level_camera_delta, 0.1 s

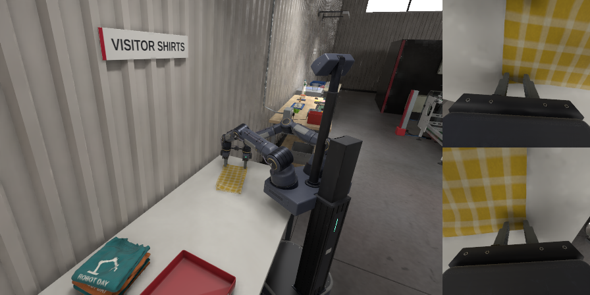R 227 869 1691, 0 100 0, 18 0 98, 30. L 72 869 1715, 0 100 0, -18 0 -98, 30. Base. Camera 889, 2 39 92, 100 -4 0

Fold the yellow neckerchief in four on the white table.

R500501500 L500502501 B500500500
